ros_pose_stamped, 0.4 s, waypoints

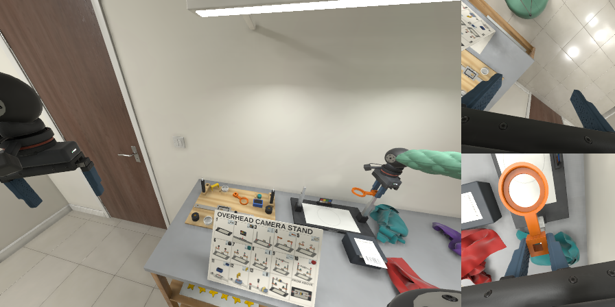R 478 -895 236, 0 0 -100, 87 -49 0, 27. L 499 251 538, 0 0 -100, 0 100 0, 110. Base. Camera 145 -31 796, 83 -25 -50, -29 -96 0
right_pose: {position: {x: 0.4784, y: -0.8952, z: 0.2364}, orientation: {x: -0.862, y: -0.507, z: -0.002, w: 0.000}}
right_gripper: {position: 0.0273}
left_pose: {position: {x: 0.4992, y: 0.2514, z: 0.5384}, orientation: {x: 0.000, y: -1.000, z: -0.001, w: 0.001}}
left_gripper: {position: 0.1100}
base: {forward: 0.0000, left: 0.0000, turn_left: 0.000}

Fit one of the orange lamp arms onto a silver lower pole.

right_pose: {position: {x: 0.4753, y: -0.9122, z: 0.2281}, orientation: {x: -0.863, y: -0.505, z: -0.001, w: -0.001}}
right_gripper: {position: 0.0000}
left_pose: {position: {x: 0.4993, y: 0.2519, z: 0.5382}, orientation: {x: 0.000, y: -1.000, z: -0.001, w: 0.001}}
base: {forward: 0.0003, left: -0.0002, turn_left: 0.000}
